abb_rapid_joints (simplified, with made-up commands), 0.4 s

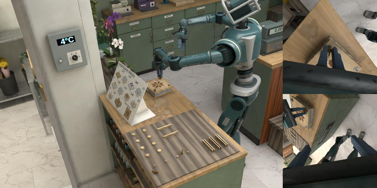R joints 92 34 -95 74 -54 74 -159, 526 -93 1069, -16 55 -82, 19 -80 -57, 110. L joints 77 27 -85 67 79 -84 134, 570 174 939, 1 0 -100, -100 -6 -1, 13. Torso joints 473. Base. Camera -494 1814 2034, 51 -67 -54, -82 -56 -9
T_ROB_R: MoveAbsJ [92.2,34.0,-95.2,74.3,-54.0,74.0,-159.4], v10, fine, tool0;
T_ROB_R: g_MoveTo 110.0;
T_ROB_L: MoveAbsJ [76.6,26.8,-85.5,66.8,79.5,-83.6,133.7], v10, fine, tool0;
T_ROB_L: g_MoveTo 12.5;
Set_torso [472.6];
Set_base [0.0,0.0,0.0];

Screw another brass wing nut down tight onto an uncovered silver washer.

T_ROB_L: MoveAbsJ [76.4,26.7,-85.5,66.6,79.3,-83.4,133.6], v10, fine, tool0;
T_ROB_L: g_MoveTo 0.0;
